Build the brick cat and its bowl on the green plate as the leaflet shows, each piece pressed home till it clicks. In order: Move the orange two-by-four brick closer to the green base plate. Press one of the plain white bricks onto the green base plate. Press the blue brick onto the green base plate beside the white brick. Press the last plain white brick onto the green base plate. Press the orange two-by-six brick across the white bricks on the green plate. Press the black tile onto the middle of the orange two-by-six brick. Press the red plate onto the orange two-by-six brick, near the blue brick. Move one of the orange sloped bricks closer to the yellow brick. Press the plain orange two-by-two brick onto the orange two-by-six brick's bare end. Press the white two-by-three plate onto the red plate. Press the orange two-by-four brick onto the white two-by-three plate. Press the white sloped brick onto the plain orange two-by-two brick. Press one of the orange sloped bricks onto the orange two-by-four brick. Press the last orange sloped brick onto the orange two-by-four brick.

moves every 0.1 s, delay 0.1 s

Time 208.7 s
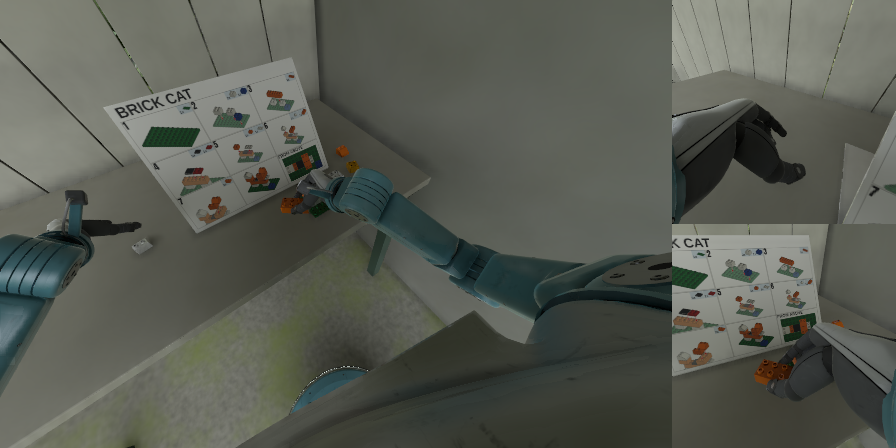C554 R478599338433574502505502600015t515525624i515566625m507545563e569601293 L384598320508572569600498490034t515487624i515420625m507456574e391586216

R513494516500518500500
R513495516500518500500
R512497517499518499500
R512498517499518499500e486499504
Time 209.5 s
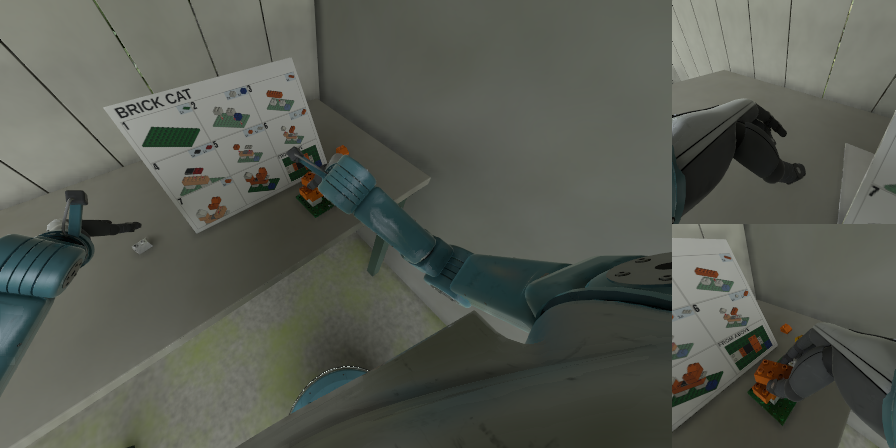C554 R489596354444575535556503583015t515525624i515566625m507545563e557602294 L384598320508572569600498490034t515487624i515420625m507456574e391586216

R512502518499516499500
R512504517500513499500
R512505516500510500500
R509507512500506500500
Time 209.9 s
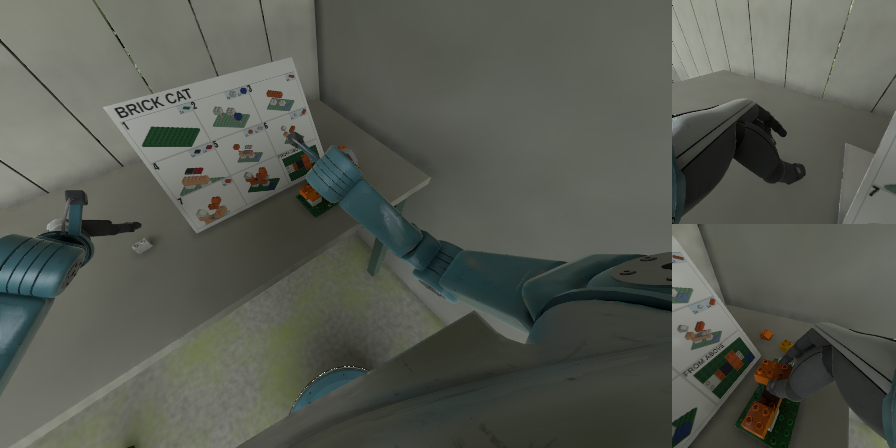C554 R494597361454576546573503568015t515525624i515566625m507545563e552601295 L384598320508572569600498490034t515487624i515420625m507456574e391586216

R505507507
R502506503500501500500
hold
R500501500
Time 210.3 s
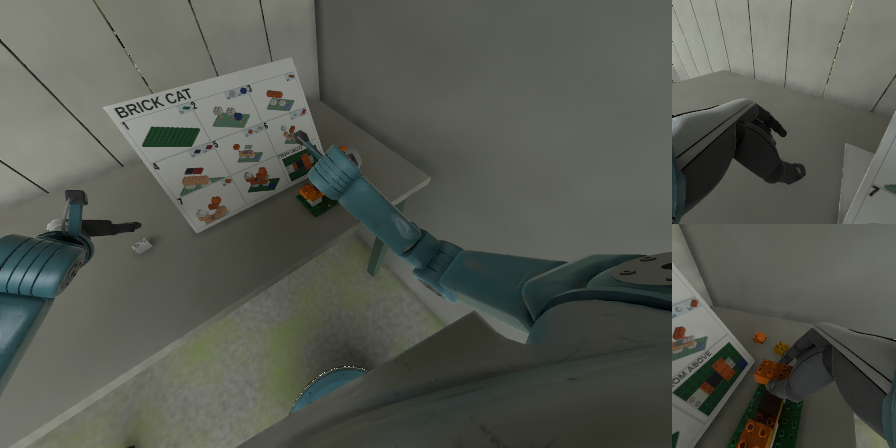C554 R497600365457576549578503563015t515525624i515566625m507545563e552601295 L384598320508572569600498490034t515487624i515420625m507456574e391586216

hold
hold
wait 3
R500501500503498499500
R501503501506497499500
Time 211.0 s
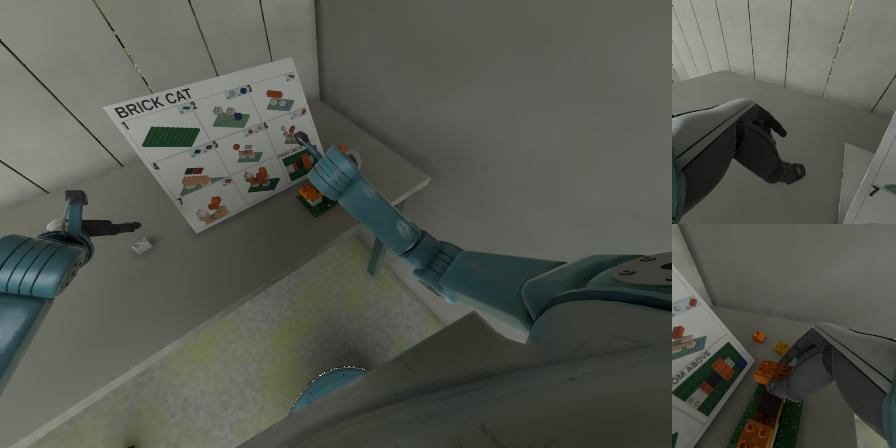C554 R497600365457576549578503563015t515525624i515566625m507545563e552601295 L384598320508572569600498490034t515487624i515420625m507456574e391586216

R501504501
R501503502
R500502502
R501502502
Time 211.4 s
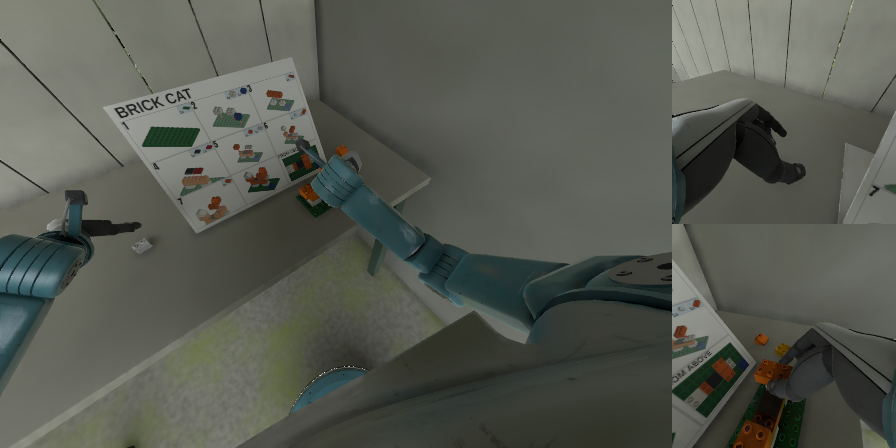C554 R498601366457574552576499565015t515525624i515566625m507545563e555602294 L384598320508572569600498490034t515487624i515420625m507456574e391586216

R501502501
R501501501
R501501501
R501502502t501524493
